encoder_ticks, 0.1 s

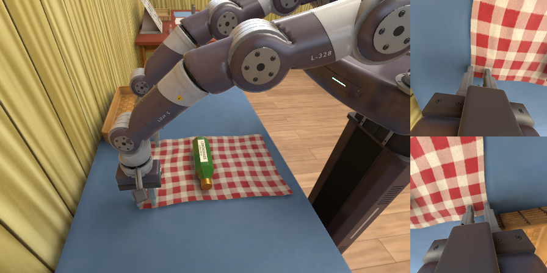R joints -7 94 5 33 0 48 -83, 594 -125 14, 0 0 -100, 100 0 0, 26. L joints -8 94 2 36 0 48 -82, 592 111 18, -1 0 -100, -100 0 1, 26. Torso joints 838. Base. Camera 491 468 509, -11 -77 -63, -99 12 3
1970,3112,2110,2419,2049,2599,1099,26,1954,3113,2075,2462,2051,2591,1117,26,838,0,0,2048

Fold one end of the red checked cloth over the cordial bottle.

1970,3118,2105,2413,2049,2603,1098,26,1955,3116,2075,2460,2051,2590,1116,26,838,0,0,2048
